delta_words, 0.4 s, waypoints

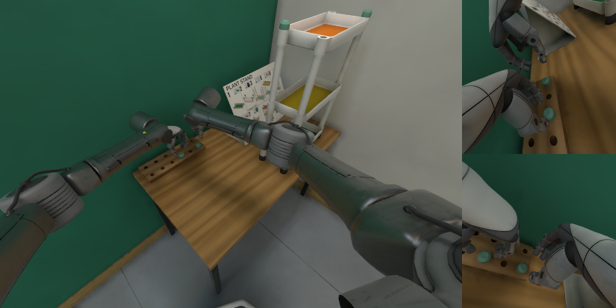R -148 565 696, 2 100 -4, -51 4 86, 34, tips 14 26 134, 26 76 135, 6 76 135, -11 44 71. L -230 608 630, 0 100 0, -45 0 -89, 34, tips 14 -25 134, 25 -76 136, 7 -76 135, -11 -43 71. Base. Head -15 45. Camera 674, 0 71 70, 100 0 0

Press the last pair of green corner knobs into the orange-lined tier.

R left 8 down 45 away 4 tipaway 2 tipleft 1 close 1t500500500i500500500r500500500 L right 0 open 1t500500500m500499500r500500499 B500500500
